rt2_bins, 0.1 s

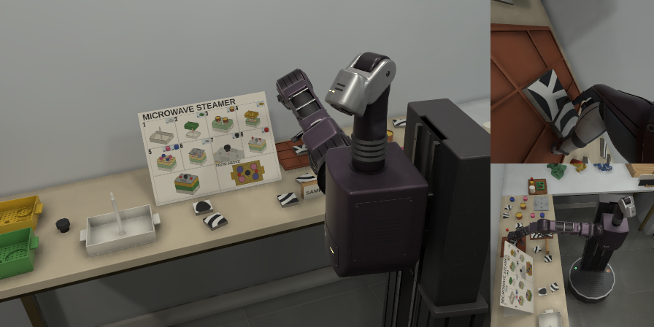R -4 -752 21, -41 -8 -91, 17 -99 0, 50, tips 13 -3 105, 13 81 106, 5 37 57, -8 34 50, -18 33 46. Base. Camera 298 749 853, -2 -86 -50, -99 7 -8

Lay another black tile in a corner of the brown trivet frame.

0 128 128 129 128 128 128 99 128 128 128 128 128 128 128 128 129 128 128 128 128 128 129 128 128 128
